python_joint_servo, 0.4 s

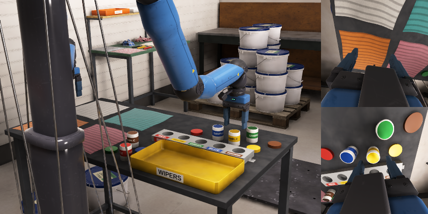R joints 3 22 75 0 -97 -3, 570 -239 942, 0 0 -100, 1 -100 0, 66. L joints 45 21 87 0 -108 -45, 420 550 997, 0 0 -100, 0 -100 0, 94. Torso joints 821. Base. Camera -801 -908 1485, 76 58 -30, 60 -80 -3
right.servo_j([0.049, 0.389, 1.303, 0.002, -1.696, -0.055])
right.gripper.move(0.066)
left.servo_j([0.779, 0.362, 1.518, 0.000, -1.881, -0.779])
left.gripper.move(0.094)
torso.move(0.821)
base.move(0.000, 0.000, 0.000)

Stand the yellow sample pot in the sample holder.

right.servo_j([0.043, 0.398, 1.246, 0.002, -1.648, -0.049])
